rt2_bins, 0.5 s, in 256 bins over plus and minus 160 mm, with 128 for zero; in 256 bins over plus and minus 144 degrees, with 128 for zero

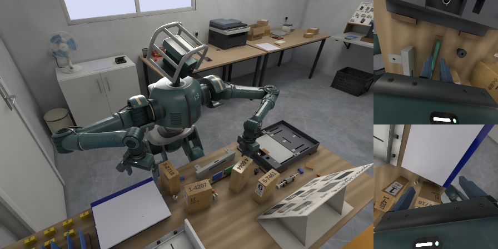R 296 -313 987, 0 0 -100, -76 -65 0, 110. L 353 227 859, 0 1 -100, 100 0 0, 18. Base. Camera 871 -421 1673, -69 39 -61, 50 86 -2

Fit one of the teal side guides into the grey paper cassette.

0 128 128 128 128 128 128 0 128 127 107 128 128 128 213 128 128 128
